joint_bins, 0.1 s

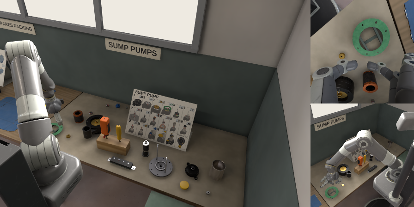R joints -45 41 -3 103 -13 41 -21, 475 364 84, 5 -3 -100, 56 83 0, 24, tips 0 -25 158, 30 119 162, 0 22 160, -30 124 157. Torso joints 786. Base. Camera -296 -571 1029, 76 28 -59, 37 -93 4

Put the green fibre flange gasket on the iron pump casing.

128 133 133 123 127 128 121 40 128 128 128 128 128 128 128 128 128 128 128 128 128 128 128 128
